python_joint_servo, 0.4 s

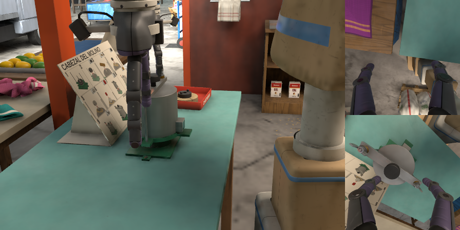R joints 113 25 -121 94 -67 19 45, 423 -235 261, -1 1 -100, -38 92 1, 95, tips 0 -58 146, 0 54 147. L joints 122 44 -115 101 -83 21 -126, 392 339 328, 0 0 -100, 0 -100 0, 126, tips 0 75 146, 0 -74 147. Torso joints 602. Base. Camera 327 846 522, 4 -93 -36, -100 -3 -3
right.servo_j([1.968, 0.428, -2.108, 1.636, -1.174, 0.336, 0.787])
right.gripper.move(0.095)
right.move_thumb(0.000, -0.058, 0.146)
right.move_index(0.000, 0.054, 0.147)
left.servo_j([2.121, 0.761, -2.008, 1.769, -1.450, 0.367, -2.197])
left.gripper.move(0.126)
left.move_thumb(0.000, 0.075, 0.146)
left.move_index(0.000, -0.074, 0.147)
torso.move(0.602)
base.move(0.000, 0.000, 0.000)

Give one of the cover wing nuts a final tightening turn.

right.servo_j([2.027, 0.337, -2.217, 1.612, -1.062, 0.408, 0.004])
right.gripper.move(0.067)
right.move_thumb(0.000, -0.047, 0.146)
right.move_index(0.000, 0.034, 0.134)
left.servo_j([2.119, 0.762, -2.008, 1.770, -1.448, 0.366, -2.196])
